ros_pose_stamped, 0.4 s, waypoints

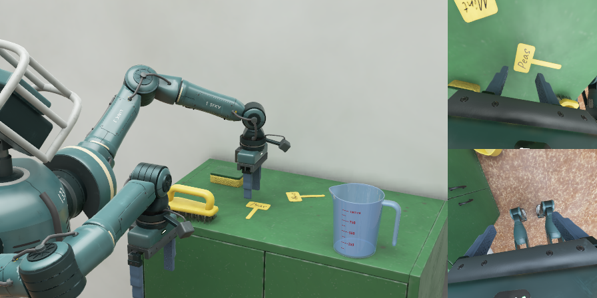R 350 40 996, 0 0 -100, 0 -100 0, 110. L 305 630 946, 0 -1 -100, 6 -100 1, 54. Camera 1022 -1065 1747, -40 85 -35, 90 43 1
right_pose: {position: {x: 0.3500, y: 0.0402, z: 0.9961}, orientation: {x: -1.000, y: 0.000, z: 0.000, w: 0.001}}
right_gripper: {position: 0.1100}
left_pose: {position: {x: 0.3051, y: 0.6304, z: 0.9458}, orientation: {x: 1.000, y: 0.029, z: 0.002, w: 0.003}}
left_gripper: {position: 0.0542}

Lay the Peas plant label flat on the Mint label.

right_pose: {position: {x: 0.3501, y: 0.0401, z: 0.9960}, orientation: {x: -1.000, y: 0.000, z: 0.000, w: 0.001}}
left_pose: {position: {x: 0.3018, y: 0.6311, z: 0.9101}, orientation: {x: 1.000, y: 0.029, z: 0.001, w: 0.004}}
